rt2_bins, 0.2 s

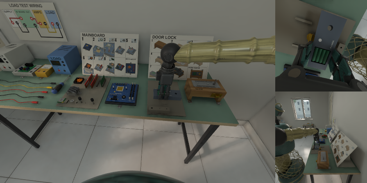R 640 -46 879, -1 0 -100, -100 -8 0, 57. Camera 132 14 1343, 73 12 -68, 16 -99 0

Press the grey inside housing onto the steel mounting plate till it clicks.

0 140 103 151 128 128 128 146
